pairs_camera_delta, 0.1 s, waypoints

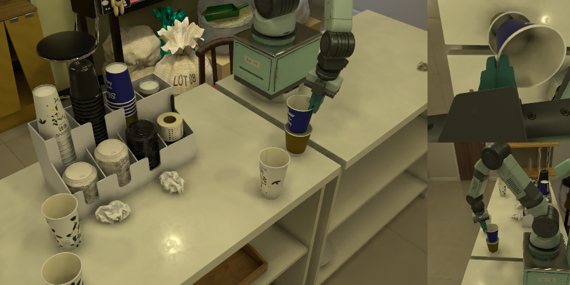R 304 -107 1456, -14 71 69, -83 -46 31, 4. Camera 1032, 0 -77 -63

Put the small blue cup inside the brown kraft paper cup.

position x=+0 y=+45 z=+36 rotation rx=-0.1 ry=-0.1 rz=-0.1 grip=-4
